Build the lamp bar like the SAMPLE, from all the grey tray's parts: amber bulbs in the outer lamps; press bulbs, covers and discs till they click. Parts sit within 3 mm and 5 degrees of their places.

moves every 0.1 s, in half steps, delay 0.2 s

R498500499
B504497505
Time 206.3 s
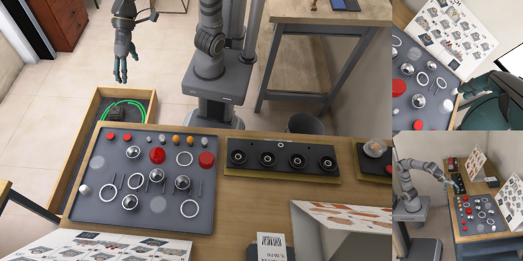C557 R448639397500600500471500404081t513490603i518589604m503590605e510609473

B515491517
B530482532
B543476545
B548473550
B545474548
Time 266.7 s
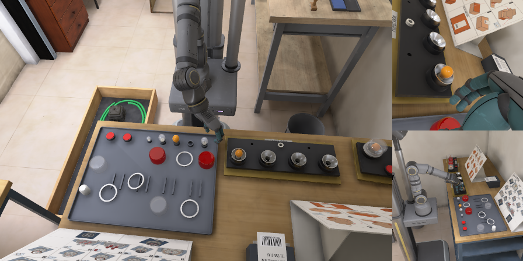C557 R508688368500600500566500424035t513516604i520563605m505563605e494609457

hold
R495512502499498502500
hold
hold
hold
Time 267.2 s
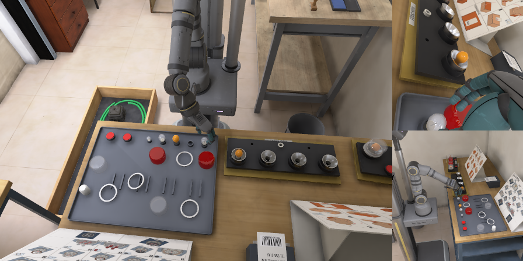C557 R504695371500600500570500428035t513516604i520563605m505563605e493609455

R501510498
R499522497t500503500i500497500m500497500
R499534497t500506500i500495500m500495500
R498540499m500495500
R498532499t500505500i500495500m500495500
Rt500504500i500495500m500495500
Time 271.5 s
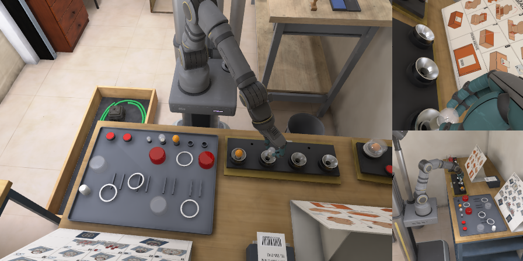C557 R558687352500600500567500426017t513524604i520554605m506554605e501612433

R498534499
R498530499
R497528501
R497520501
hold
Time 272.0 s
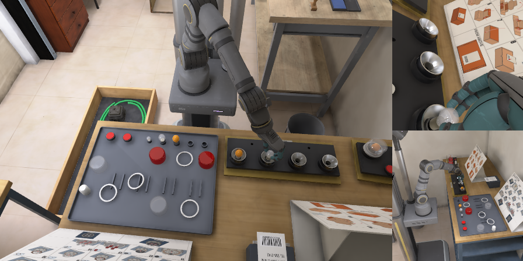C557 R557692352500600500567500426017t513524604i520554605m506554605e502613431

R498504499
hold
hold
R498502499t502510498i500496499m499495498
R498506499t503520493i499491497m499491495
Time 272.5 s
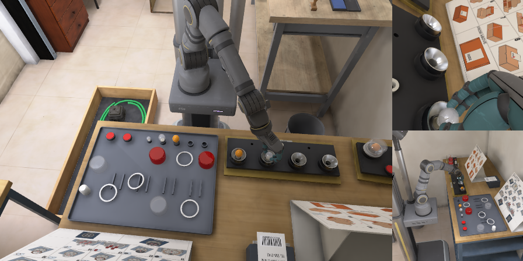C557 R557695352500600500567500426017t513524604i520554605m506554605e502614430

R498510499t504530487i498486495m499486493
R498514499t504531485i498485494m500485492
R498520499i498484494m500485493
R498526499
R500532500t503531486i496485495
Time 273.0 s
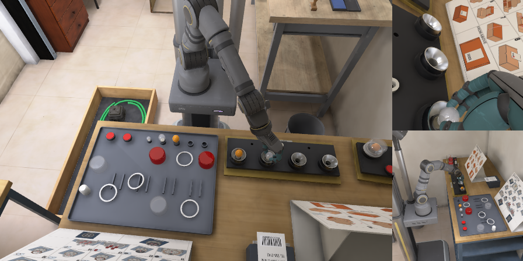C557 R557695352500600499567500426015t514525604i520553605m505553604e502614430

R500536500
R500538500
hold
hold
hold
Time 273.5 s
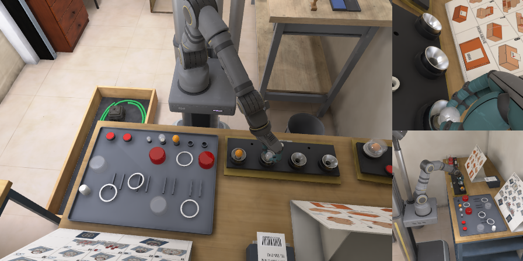C557 R557696352501600498567498426015t513525604i520553605m506553604e502614429

R501524498
R501512498
R501500498
R498492499
R498492499
hold
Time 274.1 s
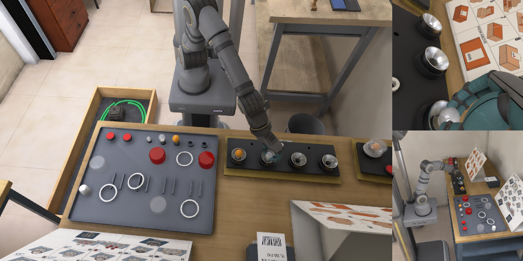C557 R557695352500600500567500426015t513525604i519552605m506553605e502614429

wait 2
Rt503524491i499488496m499488495
Rt501508498i500496499m499496499
Rt500499500i500501500m500501500
Ri499502500m500502500
Rt500499500i499502500m501503500
R498498499t500499500i499503500m500503500
